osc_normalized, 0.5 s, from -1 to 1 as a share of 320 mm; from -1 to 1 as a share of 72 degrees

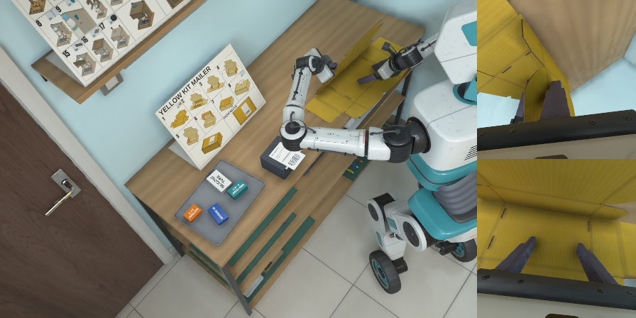R 554 20 20, 60 28 -75, 42 -91 0, 92. L 576 170 120, 37 -64 -67, 92 14 37, 0. Base. Camera -531 778 1400, 56 -6 -83, -34 -93 -15

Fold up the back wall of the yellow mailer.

[0.000, 0.000, 0.000, 0.000, 0.000, 0.000, -0.44, 0.253, 0.190, -0.104, -0.191, 0.075, 0.170, 1.00, 0.000, 0.000, 0.000]
